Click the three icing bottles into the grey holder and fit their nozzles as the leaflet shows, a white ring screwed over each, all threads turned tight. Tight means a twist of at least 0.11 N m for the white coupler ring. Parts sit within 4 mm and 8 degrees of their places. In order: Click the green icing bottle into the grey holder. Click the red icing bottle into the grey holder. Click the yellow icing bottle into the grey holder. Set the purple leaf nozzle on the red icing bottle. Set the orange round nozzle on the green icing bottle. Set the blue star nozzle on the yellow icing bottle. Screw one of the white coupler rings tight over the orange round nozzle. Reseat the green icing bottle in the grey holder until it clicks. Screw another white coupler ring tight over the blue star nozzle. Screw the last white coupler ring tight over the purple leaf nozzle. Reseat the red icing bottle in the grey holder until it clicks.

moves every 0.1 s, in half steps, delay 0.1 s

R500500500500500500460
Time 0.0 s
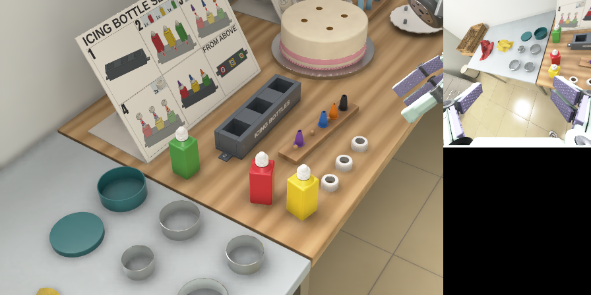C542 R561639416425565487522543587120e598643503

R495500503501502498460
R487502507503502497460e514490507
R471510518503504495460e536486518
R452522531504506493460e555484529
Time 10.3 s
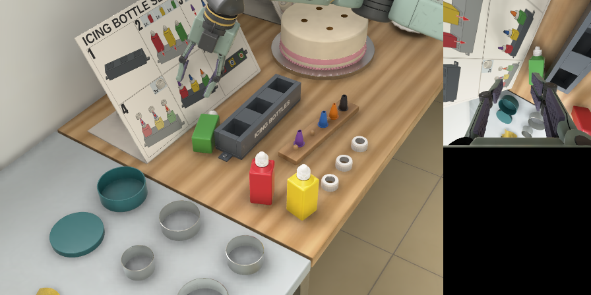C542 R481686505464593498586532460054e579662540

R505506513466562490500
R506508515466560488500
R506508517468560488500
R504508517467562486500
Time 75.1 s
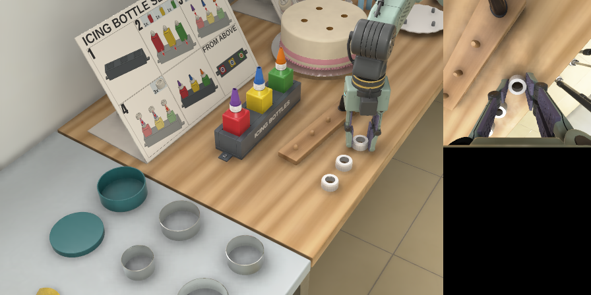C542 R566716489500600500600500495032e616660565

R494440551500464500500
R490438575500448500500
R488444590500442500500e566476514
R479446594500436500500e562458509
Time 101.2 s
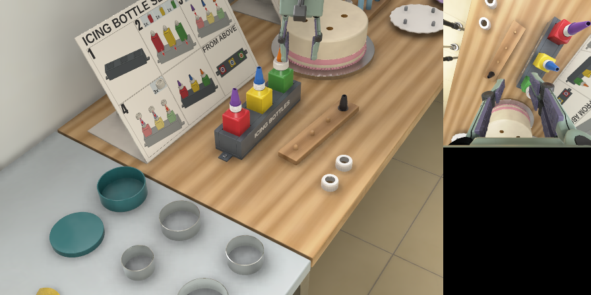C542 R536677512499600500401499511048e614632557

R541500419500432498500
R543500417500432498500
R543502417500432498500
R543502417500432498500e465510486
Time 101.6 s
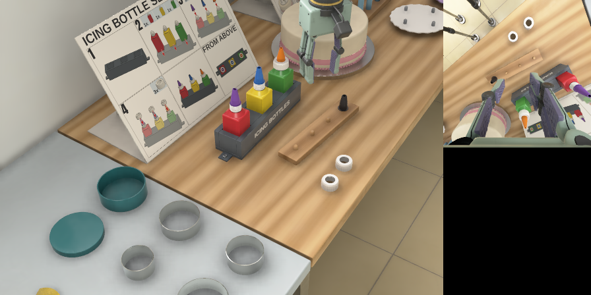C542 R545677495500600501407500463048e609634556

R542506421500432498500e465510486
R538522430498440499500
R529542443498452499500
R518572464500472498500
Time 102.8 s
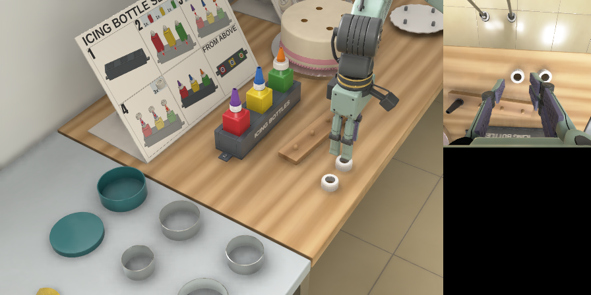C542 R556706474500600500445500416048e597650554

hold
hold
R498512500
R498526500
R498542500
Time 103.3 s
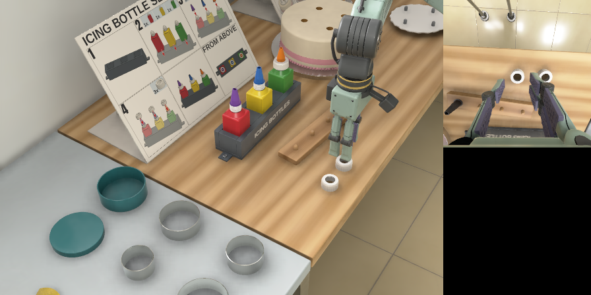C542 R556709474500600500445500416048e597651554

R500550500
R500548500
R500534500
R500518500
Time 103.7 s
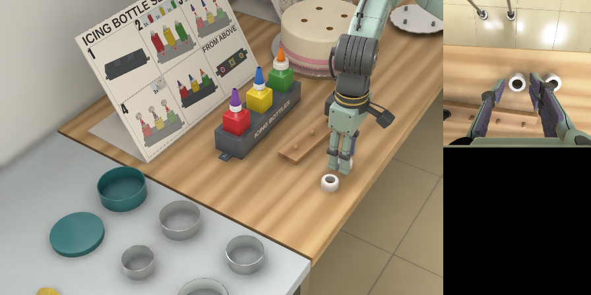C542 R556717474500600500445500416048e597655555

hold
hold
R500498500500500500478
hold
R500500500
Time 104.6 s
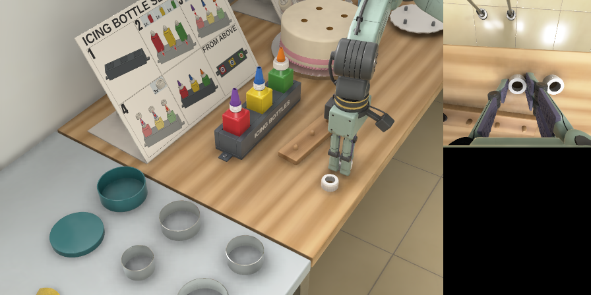C542 R556718474500600500445500416033e596657555

R500500500500500500492
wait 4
R501488504e504488501
R502474508500498500500e509484504
R503464520500480500500e522484513
R504462532500458500500
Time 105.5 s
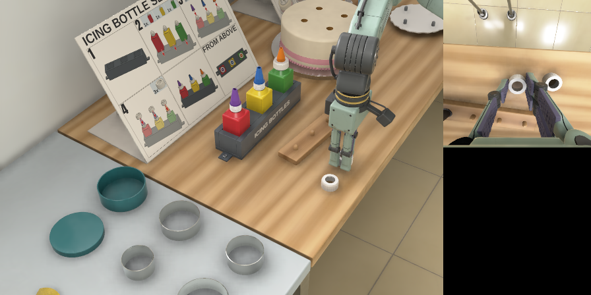C542 R556715475500600500447500415032e597655555

R506462548500440500500
R511464559500432498500
R511468567500430498500
R511470574502430500500e561512530
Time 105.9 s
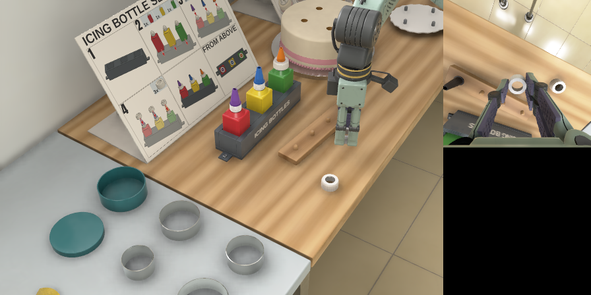C542 R558706488500600499493499400032e609656562

R511474574502428500500e560508526
R509476568502428500500e561482520
R503476561500426500500e552470511
R500476556500426500500e550462508
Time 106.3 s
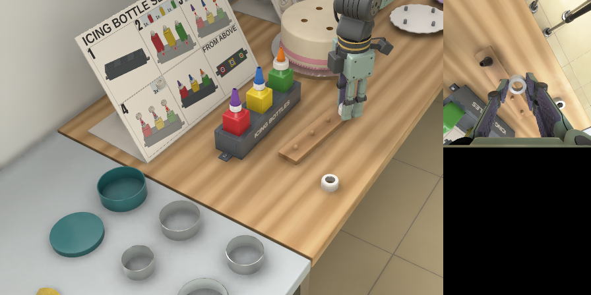C542 R560701502500600500544500410032e622654566

R496476550500428500500e534482506
R493478545502430500500e528478503
R486476541500428500500e518476499
R482476536500428500500e510482499
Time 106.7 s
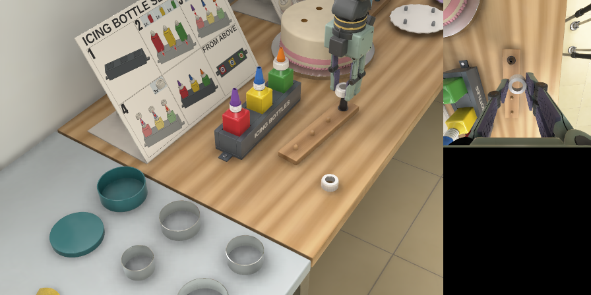C542 R558696512501600500583499444032e628649567

R479476530500428502500e507476496
R476478527502430501500e497480495
R471476522502428500500e486490495
R467476517500428500500e483480492
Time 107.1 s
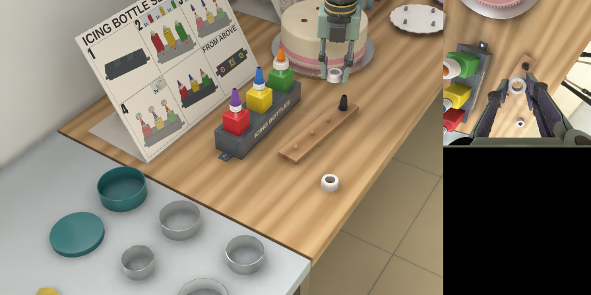C542 R554692517500600500599500485032e628646566

R462476512500428500500e479476489
R459476508500430502500e468492490
R455478503500430500500e460504490
R450478498500428500500e463480483
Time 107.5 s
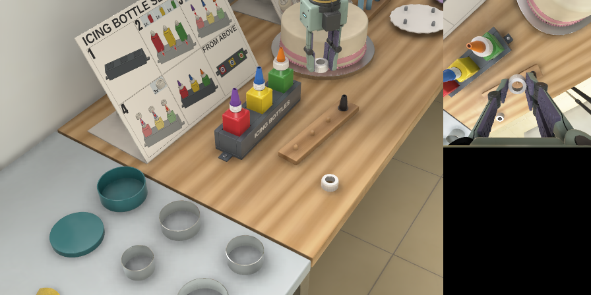C542 R545686520501600500591500541032e621644564

R445476494500428502500e455474476
R441474488500428502500e447490477
R436476483500428502500e435504473
R427476481500430502500e429502466
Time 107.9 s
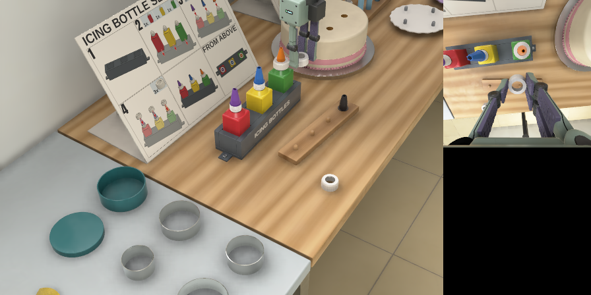C542 R534681518501600500563500577032e613641560

R424476478500430500500e426500459
R424478476500430500500e429500456
R435486480500432502500e441502462
R455496487500440502500e460506473
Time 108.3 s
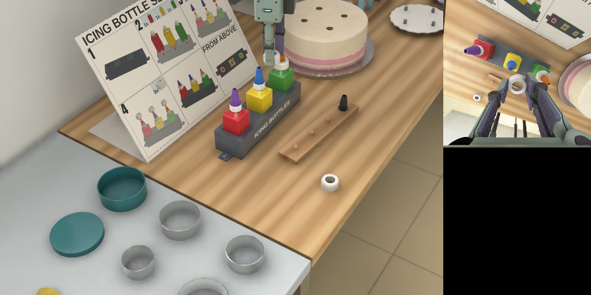C542 R517676513501600500512500599032e595641550

R476504494500458502500e480508487
R487506497500476502500
R494504500500490502500
hold
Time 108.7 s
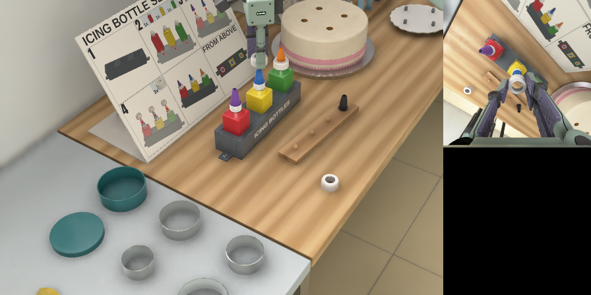C542 R514677512500600500491500600032e592643548

hold
R500500500500500500500
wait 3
R500510500
R502522500
R502538500
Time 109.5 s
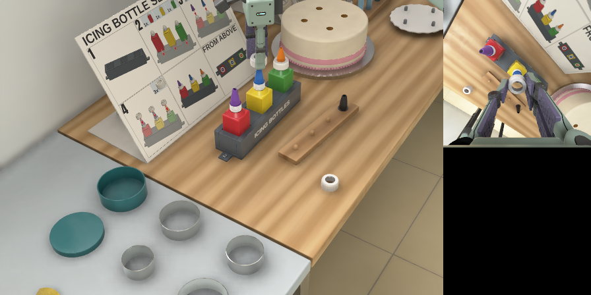C542 R513678512500600500490500599032e592643548

R500544500
R500544500e502520508
R500536500e504514507
R500528500e503510505
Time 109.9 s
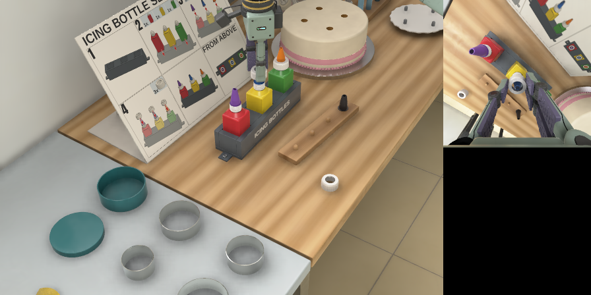C542 R514686512500600500490500600032e592648550

R500522500500508500500
R500512500500546500500
R500506500500590500500e504490501
R500506500500612500500
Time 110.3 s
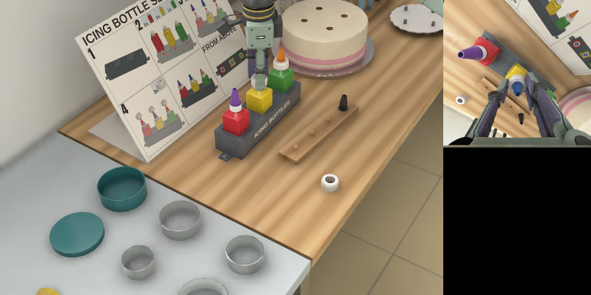C542 R514690512500600500503500600032e593649551

R500506500500618500500e504486499
R500506500500618500500
R500506500500620500500e504484499
R500506500500620500500
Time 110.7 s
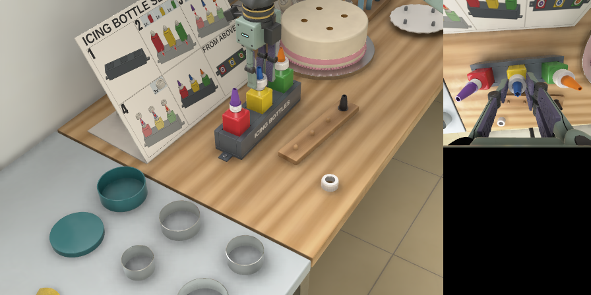C542 R514690512500600500574500567032e593646550

R500506500500620500500e506482499
R500506500500620500500e505478497
R500506500500616500500
R500506500500620500500e505480497
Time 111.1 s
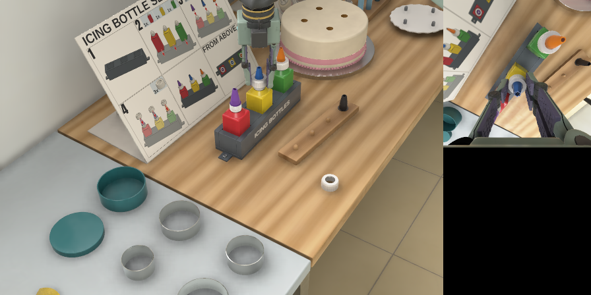C542 R513690512500600500598500479032e595641550

R500506500500620500500
R500506500500618500500e507476494
R500506500500616500500
R500506500500618500500
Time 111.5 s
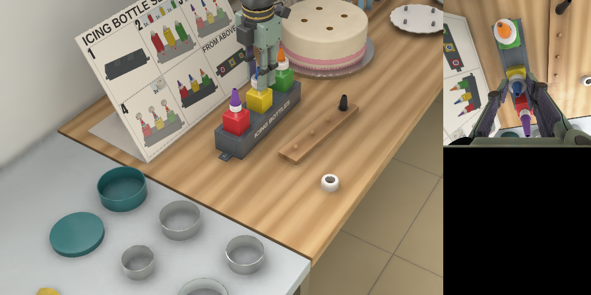C542 R513690512500600500559500419032e595638549

R500506500500620500500e500498500
R500506500500620500500
R500506500500618500500e500504502
R500506500500620500500
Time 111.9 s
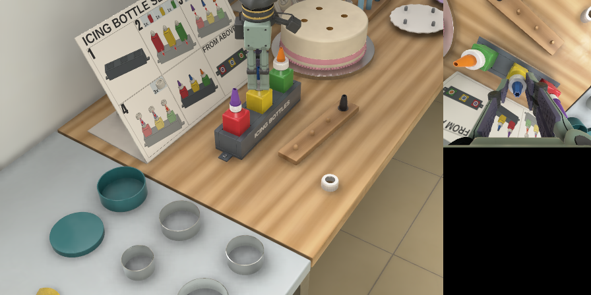C542 R514690512500600500479500402032e596636548

R500506500500618500500
R500506500500618500500e500504502
R500506500500616500500
R500506500500618500500
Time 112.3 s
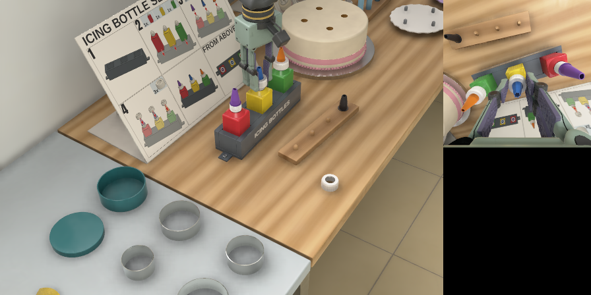C542 R514690512500600500413500451032e596636548

R500506500500618500500e499504502
R500506500500618500500
R500506500500610500500
R500506500500574500500
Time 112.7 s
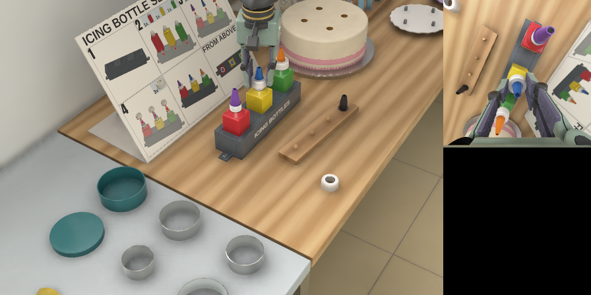C542 R514691512500600500405500531032e596636549

hold
hold
hold
R500502500500500500511
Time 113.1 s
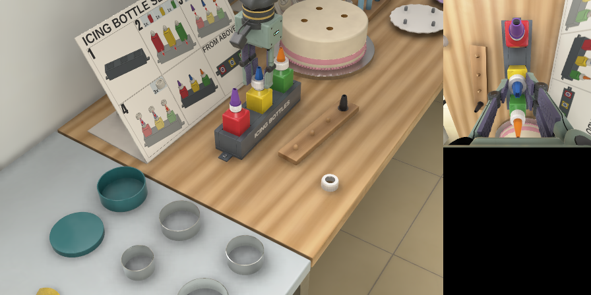C542 R514691512500600500420500560032e596635548

R500500500500492500500
R500500500500452500500
R500498500500406500500
R500500498500380500500e493528506
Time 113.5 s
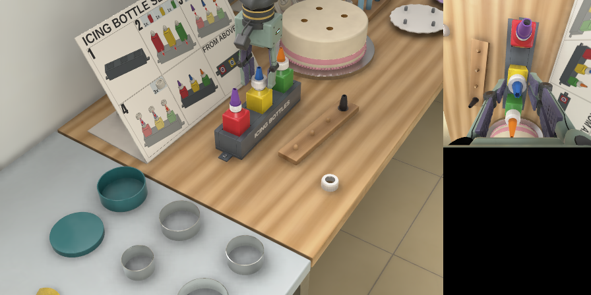C542 R514691512500600500405500531043e596638549

R500500500500374500500
R500500500500376500500e495520503
R500500500500376500500
R500500500500376500500e495520503
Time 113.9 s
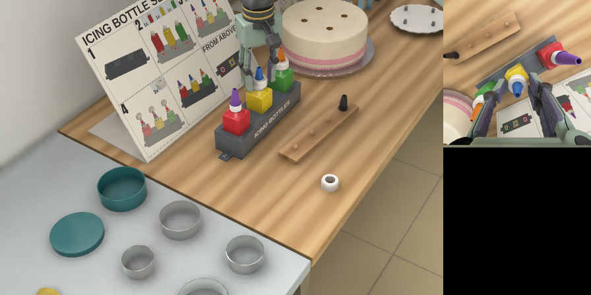C542 R514691512500600500411500455043e595641550

R500502500500374500500
R498500500500376500500e496516501
R498500500500376500500
R500500500500374500500e496514501
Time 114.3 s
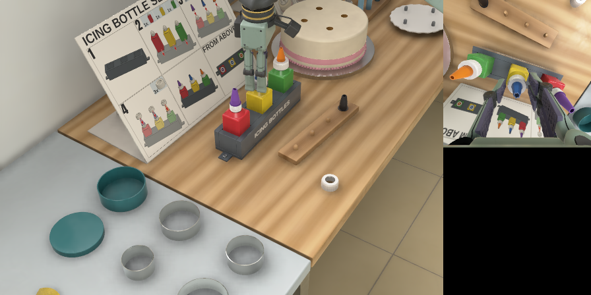C542 R513691512500600500480500402043e594646550

R500502500500376500500
R500500502500376502500e496510501
R500500500500376500500e504488499
R500500500500374500500e504486499
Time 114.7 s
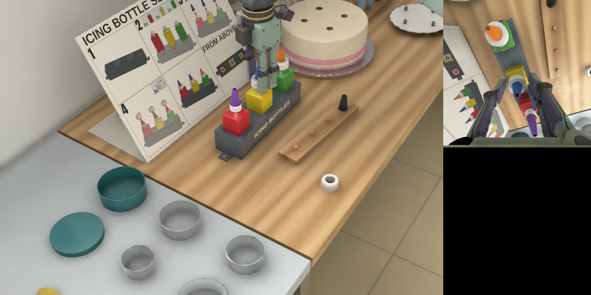C542 R514691512500600500565500424043e593649551

R500500498500376500500
R498500500500376500500e496514501
R500500500500374500500e502494500
R500500500500376500500e504486499
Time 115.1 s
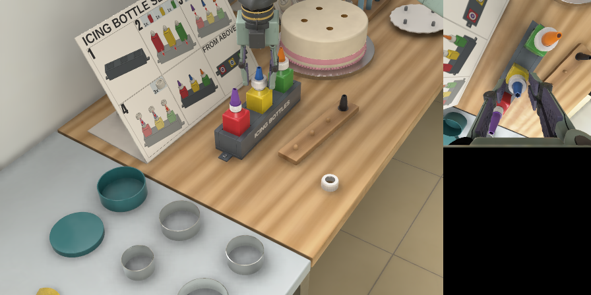C542 R513691512500600500600500502043e593649551

R500500498500376500500e502496500
R500500500500374500500
R500500500500376500500e499514502
R500500500498376500500e504488501
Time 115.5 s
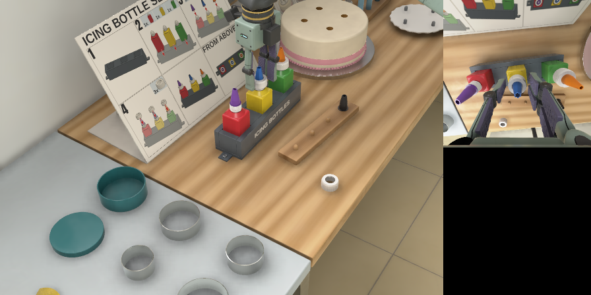C542 R513691512500600500552500586043e593649551

R500500500500384500482e504484499
R502500500500424500500
R500500500500470500500
R500500500
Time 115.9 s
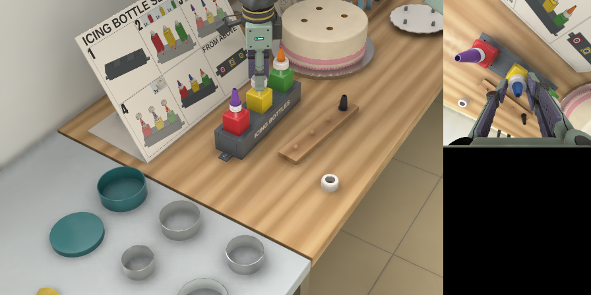C542 R514691512500600500498500600033e593648551

hold
hold
R500500500500510500492
R500500500500550500500e502492500
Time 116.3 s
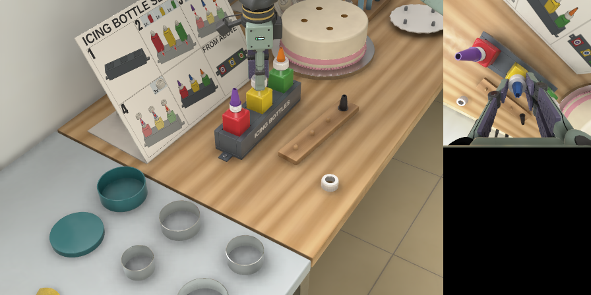C542 R514691512500600500498500600032e593648551

R500500500500596500500e503482497
R498500500500618500500
R498500500500624500500e503482497
R500500500500626500500e505476497
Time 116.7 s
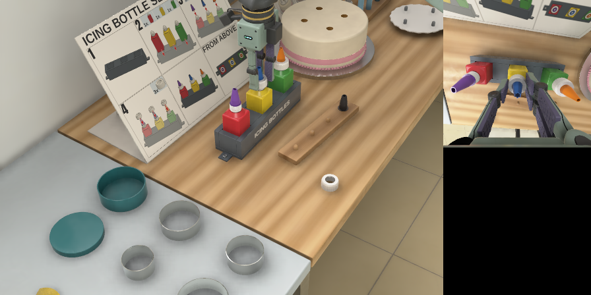C542 R513691512500600500561500579032e594645550

R500500500500624500500
R500500500500626500500e505476495
R500500500500626500500
R500500500500626500500e504472493
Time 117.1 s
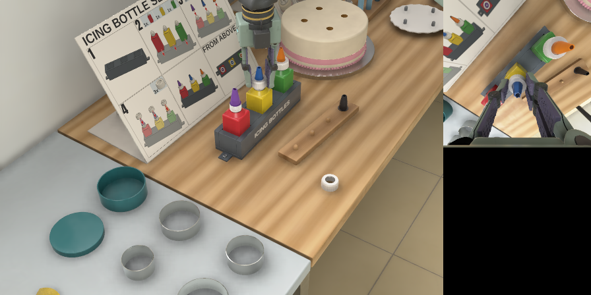C542 R513691512500600500600500503032e595641550

R500500500500626500500
R500500500500624500500e504476493
R500500500500626500500e500496498
R500500500500626500500
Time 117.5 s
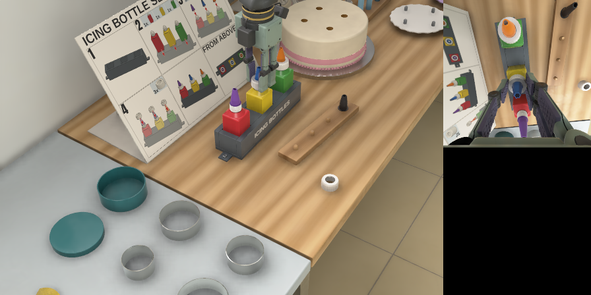C542 R513691512500600500564500423032e596636549

R500500500500624500500e498504500
R500500500500622500500
R500500500500624500500
R500500500500626500500e498502500
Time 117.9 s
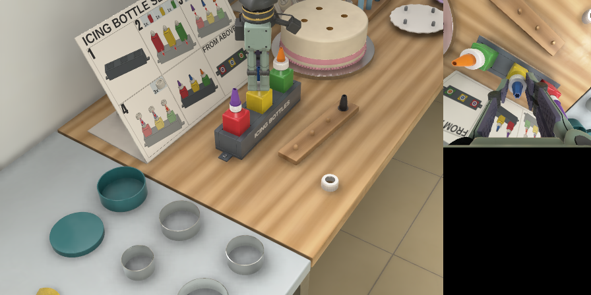C542 R514691512500600500469500405032e596635548

R500500500500624500500
R500500500500624500500
R500500500500624500500e499508502
R500500498500624500500
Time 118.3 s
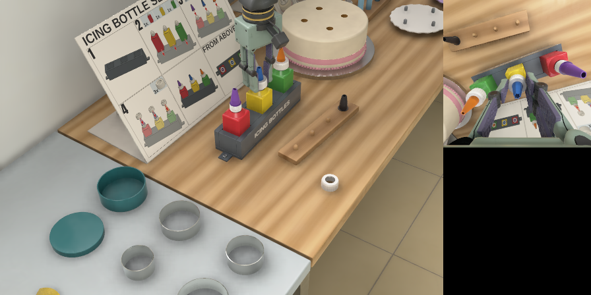C542 R514691512500600500411500454032e596635548

R500500498500628500500e500506502
R500500498500626500500
R500500500500616500500
R500500500500576500500
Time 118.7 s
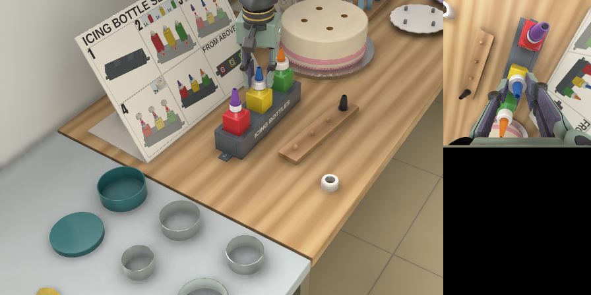C542 R514691512500600500409500540032e596636549

R500500500500530500500
hold
hold
R500500500500500500511
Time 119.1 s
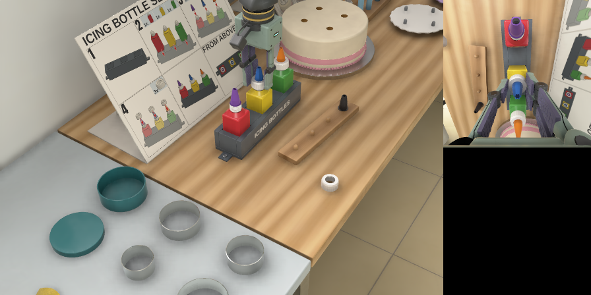C542 R514691512500600500420500560032e596635548

hold
hold
hold
R500500500500492500500
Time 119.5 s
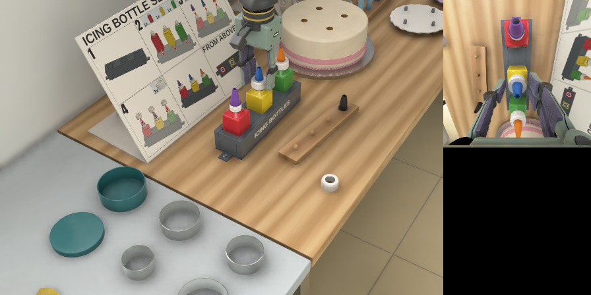C542 R514691512500600500420500560043e596635548

R500500500500450500500
R500500500500404500500
R500502500500380500500e494528508
R500502500500374500500
